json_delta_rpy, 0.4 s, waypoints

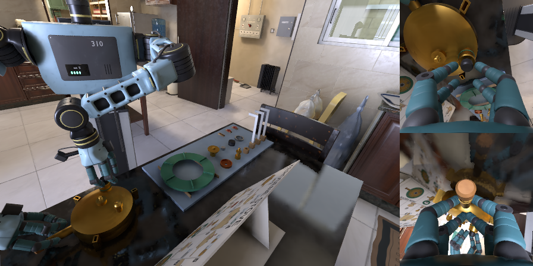R 495 -131 818, -5 78 -63, -88 -33 -34, 15, tips 18 -16 130, 19 14 130, -19 5 131, -19 -5 131. L 409 5 886, 1 18 -98, -99 12 1, 27, tips 18 22 131, 19 -22 131, -19 -21 131, -19 21 131. Base. Camera 892 77 1302, -78 37 -51, 40 92 5

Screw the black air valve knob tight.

{"right": {"position": {"x": 0.0, "y": -0.1, "z": 0.2}, "rotation": {"roll": -0.1, "pitch": 0.0, "yaw": 0.0}, "grip": 0.00, "thumb": {"thumb_x": -0.4, "thumb_y": 13.0, "thumb_z": -5.0}, "index": {"index_x": 3.0, "index_y": -21.0, "index_z": -10.0}, "middle": {"middle_x": 0.0, "middle_y": -21.7, "middle_z": -12.2}, "ring": {"ring_x": 0.0, "ring_y": 21.7, "ring_z": -12.2}}, "left": {"position": {"x": -16.2, "y": -6.4, "z": 0.3}, "rotation": {"roll": 0.2, "pitch": -0.3, "yaw": 61.3}, "thumb": {"thumb_x": 0.0, "thumb_y": 0.2, "thumb_z": 0.0}, "index": {"index_x": 0.0, "index_y": 0.1, "index_z": 0.0}, "middle": {"middle_x": 0.0, "middle_y": -0.1, "middle_z": -0.3}, "ring": {"ring_x": 0.0, "ring_y": 0.2, "ring_z": 0.2}}, "base": {"forward": -0.1, "left": -0.1, "turn_left": 0.0}}
